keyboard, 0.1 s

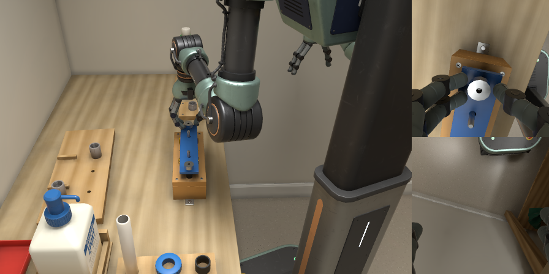R 368 563 1191, 0 100 0, -93 0 -38, 126, tips 0 -75 146, 12 74 147, -12 74 147. L -44 633 943, 0 100 0, 98 0 21, 28, tips 0 23 146, 12 -22 146, -12 -22 146. Base. Camera 751, 1 59 81, 100 -1 0

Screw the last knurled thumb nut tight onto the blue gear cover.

L> w1 q12
